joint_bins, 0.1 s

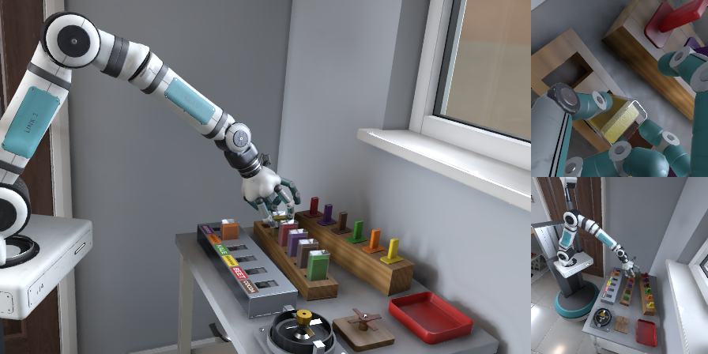R joints -31 18 107 -11 22 106, 614 318 85, 50 22 -83, 40 -91 0, 38, tips 0 -25 147, 63 -21 147, 16 23 146, -17 23 147, 20 7 93. Torso joints 509. Base. Camera 627 -880 559, -5 95 -30, 99 7 8

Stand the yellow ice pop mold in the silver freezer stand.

128 128 128 128 128 128 45 128 129 128 128 128 128 128 128 128 128 128 128 128 128 128 128 128 128 128
